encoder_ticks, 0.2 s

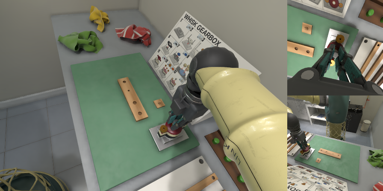R joints 121 50 52 100 108 74 61, 764 -326 949, 1 0 -100, -35 -94 0, 13. Torso joints 586. Base. Camera 498 -362 1361, 49 35 -80, 70 -71 12
3427,2617,2637,3181,3272,2890,2744,13,586,0,0,2048

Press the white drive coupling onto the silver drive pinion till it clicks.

3423,2616,2635,3180,3270,2887,2743,8,585,0,0,2048
